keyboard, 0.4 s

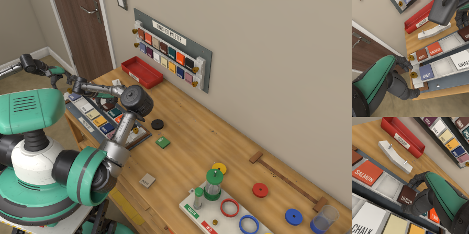R -342 989 1002, 2 100 -1, 74 -1 68, 48, tips 16 15 125, 24 78 125, 6 77 125, -10 43 56, -22 42 51. L -565 928 1075, 0 100 -1, -56 -1 -83, 58, tips 15 -10 125, 24 -84 126, 6 -83 125, -10 -40 66, -22 -39 59. Base. Camera 1042, -1 73 68, 100 1 0

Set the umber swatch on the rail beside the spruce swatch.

R> z10 thumb 0 -7 0 index 0 6 0 middle 0 6 1 ring 0 -1 2
